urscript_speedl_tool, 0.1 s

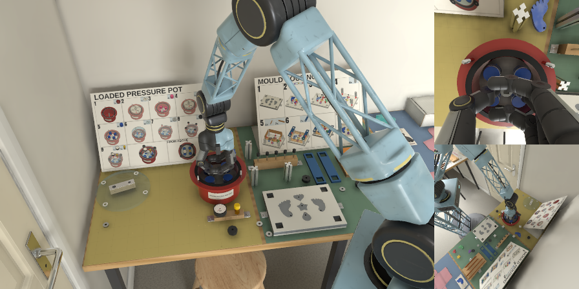R -34 873 927, 1 100 0, 99 -1 12, 20, tips 0 -23 176, 30 -20 143, 0 20 179, -30 -20 143. Camera 974, -3 64 77, 100 4 0

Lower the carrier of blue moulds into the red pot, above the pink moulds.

speedl(in_tool([0.001, 0.007, 0.025, 0.00, 0.00, 0.00]), a=5)
rq_move(247)
set_thumb([0.000, 0.000, 0.000])
set_index([0.000, 0.000, 0.000])
set_middle([0.000, 0.000, 0.000])
set_ring([0.000, 0.000, 0.000])
